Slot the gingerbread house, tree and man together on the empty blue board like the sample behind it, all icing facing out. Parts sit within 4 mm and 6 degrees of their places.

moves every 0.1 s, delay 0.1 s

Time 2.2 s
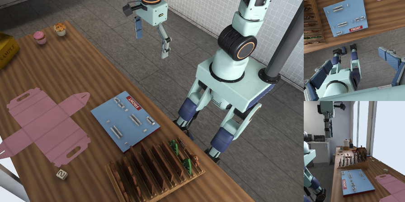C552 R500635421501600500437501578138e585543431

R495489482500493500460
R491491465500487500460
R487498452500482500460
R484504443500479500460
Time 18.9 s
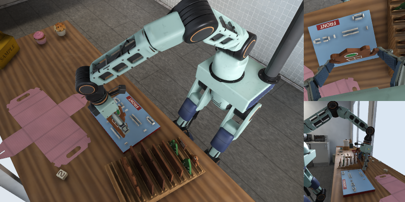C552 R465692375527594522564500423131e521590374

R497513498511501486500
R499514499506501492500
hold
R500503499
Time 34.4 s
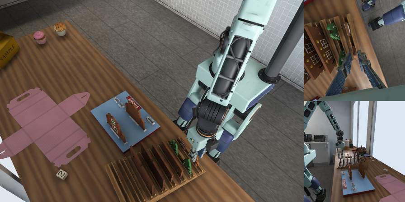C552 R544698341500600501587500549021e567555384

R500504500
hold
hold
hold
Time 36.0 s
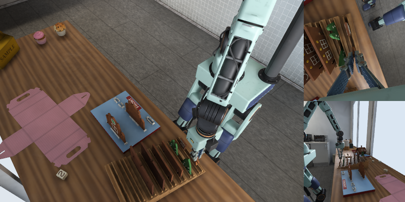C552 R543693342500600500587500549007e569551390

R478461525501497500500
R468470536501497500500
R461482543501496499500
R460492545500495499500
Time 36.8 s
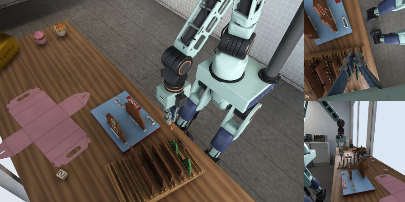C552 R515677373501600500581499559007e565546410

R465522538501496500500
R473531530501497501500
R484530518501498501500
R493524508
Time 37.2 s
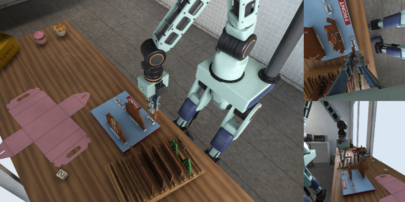C552 R501687388501600500578499562007e553550405

R499513502
R501505500
hold
hold
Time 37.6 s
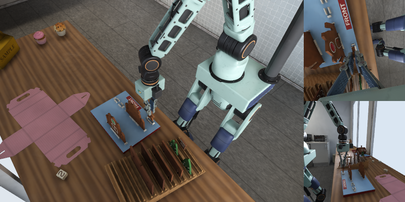C552 R500692389501600500578499563007e550551403

hold
R500502500
R499504500499500501500
R499506500
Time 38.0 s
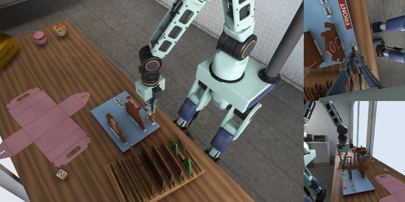C552 R500693389501600500578499563007e550551403

R500506500500500501500
R500506500
R500505500
R500505500
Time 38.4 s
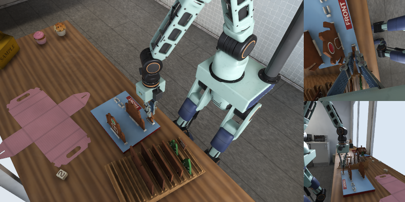C552 R500695389500600500578500563007e548552402

R500506500
R500505500
hold
hold
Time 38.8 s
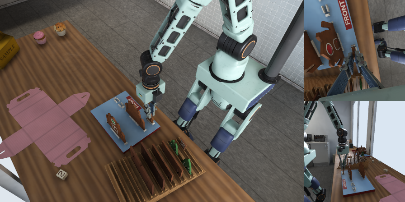C552 R500697389500600500578500563007e547553401

R500501500500500500515
hold
hold
hold
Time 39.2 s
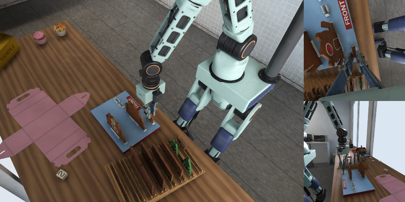C552 R500697389500600500578500563022e547553401

hold
hold
R500491500
R500480500
R500470499
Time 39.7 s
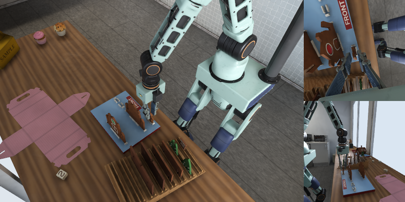C552 R500695389500600500578500563022e550551403

R501463496
R503458486500501500500
R505456476500502499500
R507464463501503499500
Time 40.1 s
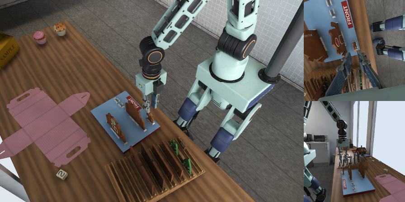C552 R501678385499600499578501562022e562546410

R509474453501504499500
R511485446500505500500
R511493445500505500500
R511497443500505499500
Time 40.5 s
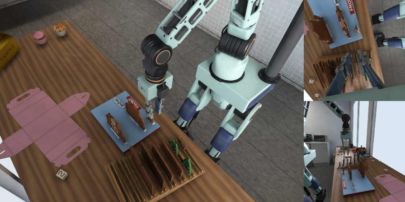C552 R505668365499600501582500557022e564547405

R510501444499505499500
R510505448499504500500
R509508454499504500500
R507512468499503500500
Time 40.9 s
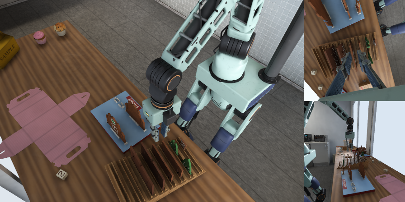C552 R510669341500600501586499551022e561552392

R503513482
R501508494
hold
R500500500
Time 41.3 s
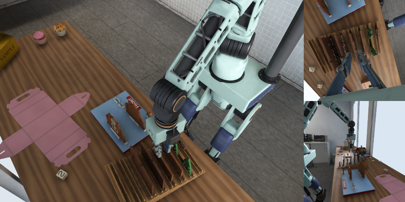C552 R511673334500600501587500549022e560554388

hold
R499501500
R500509499500501499500
R501519499
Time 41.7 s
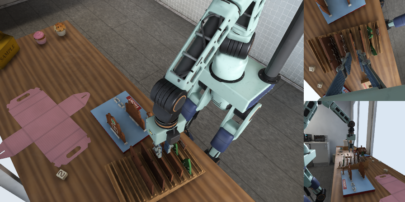C552 R511673334500600500587500549022e560554388

R500525499
R500527500
R500526500
R500523500
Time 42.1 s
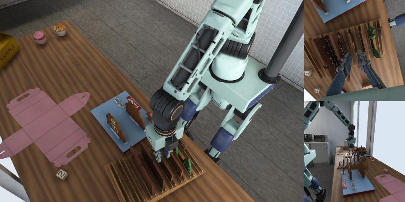C552 R511684334501600501587499549022e557558382

R500517500
R500511500
R500506500
hold
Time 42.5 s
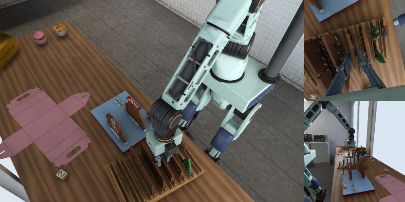C552 R511691334501600501587499549022e555560380

hold
hold
R500499500500500500485
hold
R500500500
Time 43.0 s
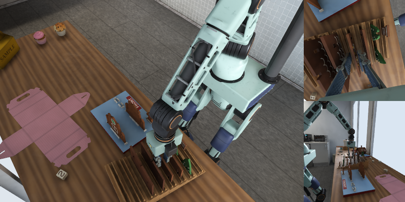C552 R511691334501600500587499549016e555560380

hold
hold
hold
R500500500500500500497
hold
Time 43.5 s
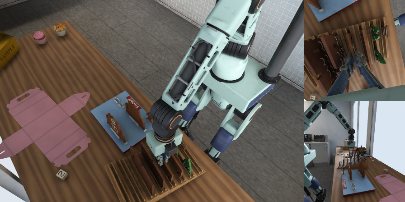C552 R511691334501600500587499549006e555560380

hold
R500490500
R500478501500499500500
R497463504500496500500
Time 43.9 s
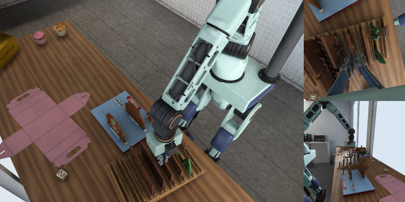C552 R511688334501600500587499549006e556558382

R492454510500492500500
R483454521500483500500
R476460532500473500500
R471473539501467500500
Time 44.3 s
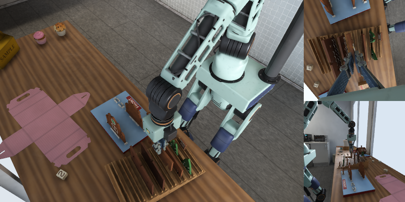C552 R506670340500600500576500565006e559551395

R468484541501464500500
R466491542501463500500
R466494543501463500500
R466496544501462500500
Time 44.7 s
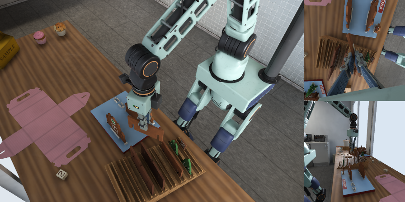C552 R492663358501600500532500595006e555550403

R468497542500463500500
R468497542500463500500
R467497543501463501500
R468501541501464501500
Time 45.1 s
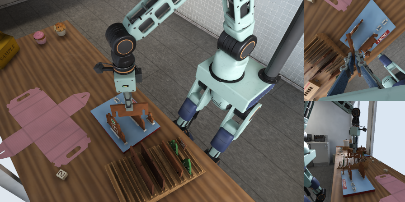C552 R477661377501600500477500597006e548551408

R471506536501467500500
R479510527501476500500
R488513516500486501500
R495509506500494501500
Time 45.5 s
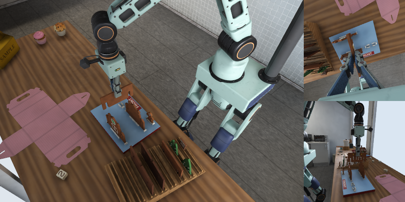C552 R466664390501600500440500580006e541553411

hold
hold
hold
R500506499
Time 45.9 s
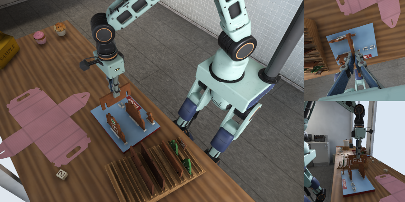C552 R466666391501600500437500578006e540554411

R500514498
R500522498500499500500
R500526499
R500528500
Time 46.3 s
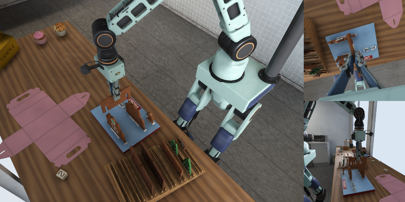C552 R466673391501600501437500577006e537556410

R500529500
R501526500
R501522500
R500517500
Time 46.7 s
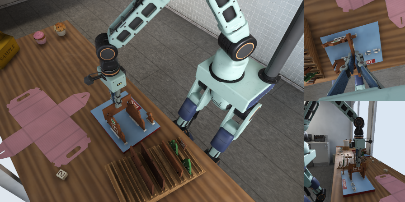C552 R466685391501600501437500577006e532560408

R500514500
R500512499
R500512500
R500512500
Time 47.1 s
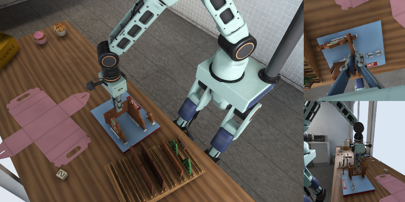C552 R466691391500600501437500577006e529562407

R500512500
R500511500
R500509500
R500505500
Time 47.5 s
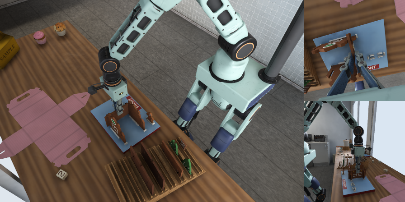C552 R466696391501600501437500577006e526564406

hold
hold
R500500500500500500516
hold
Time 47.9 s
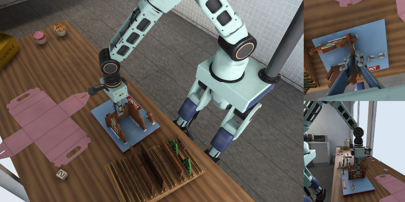C552 R466697391500600501437500577007e526564406

hold
hold
hold
hold
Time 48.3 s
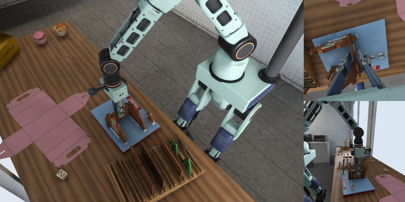C552 R466697391500600501437500577022e526564406

hold
hold
R500491500
R500481500
R502471498500499500500
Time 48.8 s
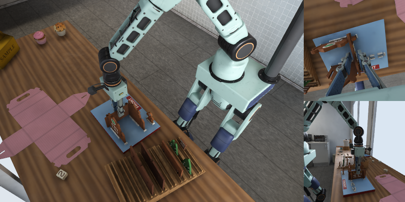C552 R466693391500600500437500577022e528562407

R506465495500496500500
R517466484500488500500
R529472472501479499500
R536482464501473499500
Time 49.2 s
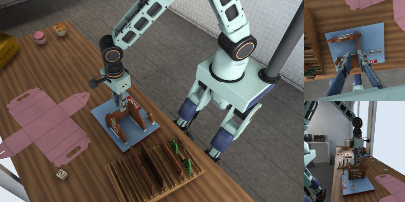C552 R473679384500600501424500565022e539555408

R540491460500470499500
R542497460500469500500
R541500460500469500500
R541501460500470499500
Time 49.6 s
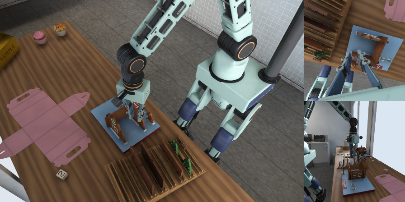C552 R491677367500600501403499524022e548551407

R541502459500469499500
R542502459499469499500
R542504459499469499500
R539507462500471499500
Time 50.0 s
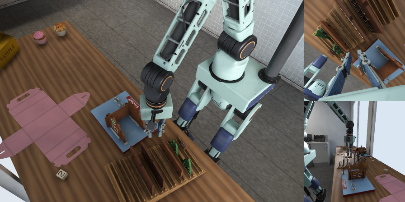C552 R509678349500600501403500478022e551551403

R533511467500475500500
R523513477499483500500
R514513488499491499500
R505508495500496499500
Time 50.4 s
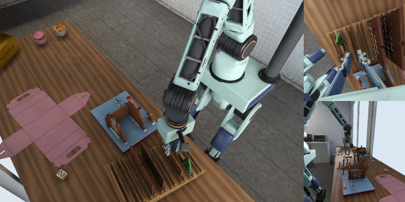C552 R520683339500600501412500452022e550553397

hold
R500500500
hold
R500501500
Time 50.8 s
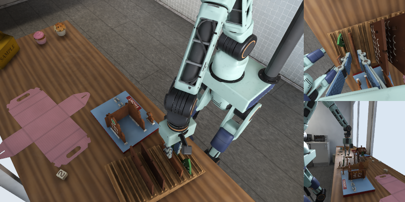C552 R521684339501600501413501451022e550554396

R500506500499500500500
R500512501
R500518501
R500521500
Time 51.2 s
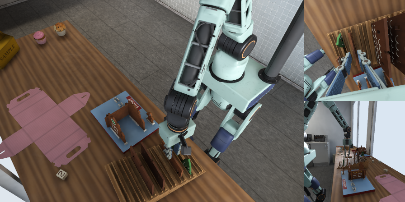C552 R521688339501600500413501451022e548555394

R500518500
R500511500
R500505500
hold
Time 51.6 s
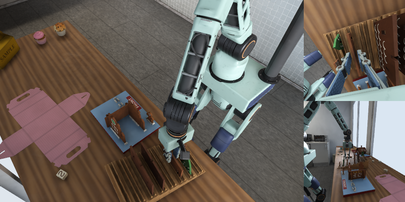C552 R521694339501600500413501451022e546557392

hold
hold
R500500500500501500485
hold
hold
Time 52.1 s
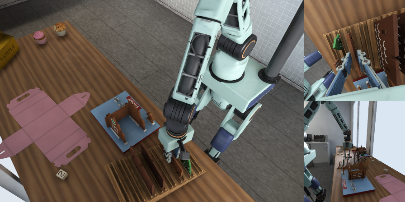C552 R521694339500600500412501452012e546557392

hold
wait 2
R501500500500500500497
hold
R500500500
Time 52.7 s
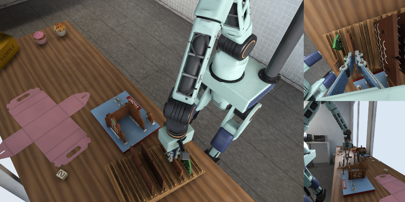C552 R521694339500600500412500452006e546557392

hold
hold
hold
hold
R500490500
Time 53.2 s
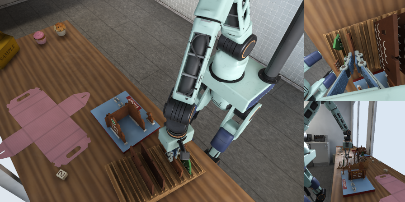C552 R521694339500600500412501452006e546557392

R500478501
R498462503500502500500
R495452505500505500500
R487447511500513500500
